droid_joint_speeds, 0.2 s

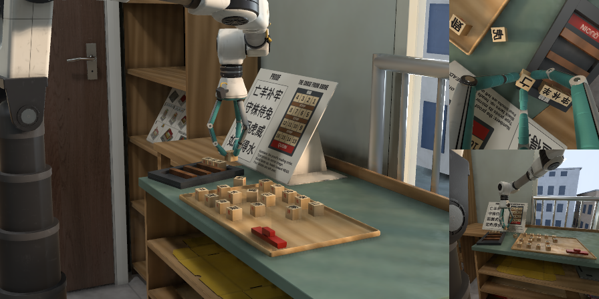R joints 83 10 -107 62 -88 71 136, 581 45 857, 0 -1 -100, -13 99 -1, 24, tips 0 -16 199, 17 9 200, -18 9 200. Torso joints 435. Base. Camera -399 -1489 1267, 52 83 -22, 85 -53 0

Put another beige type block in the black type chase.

[-0.07, -0.23, 0.03, -0.30, 0.02, 0.01, -0.12, 0.95, 0.000, 0.000, 0.000, 0.000, 0.000, 0.000, 0.000, 0.000, 0.000, 0.000, 0.000, 0.000, 0.00]
